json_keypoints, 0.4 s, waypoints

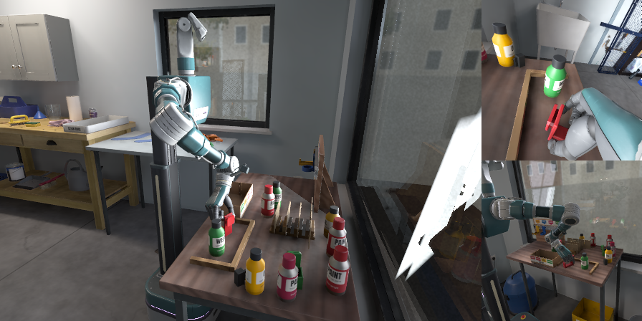R 384 -313 41, 36 -10 -93, -32 -95 -2, 32, tips 15 14 124, 15 79 125, 6 43 74, -10 40 66, -21 39 60. Base. Camera 738 -1094 560, -34 89 -31, 93 36 2
{"arm": {"points": [340.3, -300.4, 152.0, 392.1, -288.3, 41.3, 375.4, -337.5, 40.3], "thumb": [14.7, 14.3, 124.5], "index": [15.1, 79.0, 125.5], "middle": [6.5, 43.4, 74.0], "ring": [-9.9, 40.2, 66.0], "little": [-21.5, 39.0, 59.7]}, "base": [0.0, 0.0, 0.000]}

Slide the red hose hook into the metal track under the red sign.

{"arm": {"points": [344.3, -301.6, 142.3, 396.3, -289.4, 31.7, 379.6, -338.5, 30.6], "thumb": [14.8, 14.3, 124.5], "index": [15.1, 79.2, 125.5], "middle": [6.5, 43.0, 73.5], "little": [-21.7, 39.0, 59.4]}, "base": [0.0, 0.0, -0.001]}
